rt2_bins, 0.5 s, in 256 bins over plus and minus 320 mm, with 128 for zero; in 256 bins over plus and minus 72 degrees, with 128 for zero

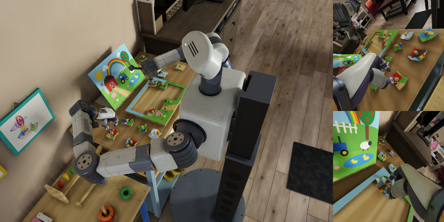R 487 -334 74, 1 -3 -100, 33 -94 4, 1, tips 15 35 124, 16 57 125, 7 45 63, -10 42 56, -22 42 51. L 528 48 62, -2 -4 -100, 48 88 -4, 9, tips 15 -30 124, 15 -64 126, 6 -44 74, -10 -40 66, -21 -39 60. Base. Camera -130 685 1108, 31 -59 -74, -91 -42 -5

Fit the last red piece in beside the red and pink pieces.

0 131 132 120 128 127 116 255 128 128 128 128 128 128 128 128 128 128 129 128 128 128 128 129 130 127 128 128 127 232 128 128 128 128 128 128 128 128 128 128 128 128 128 128 128 128 128 128
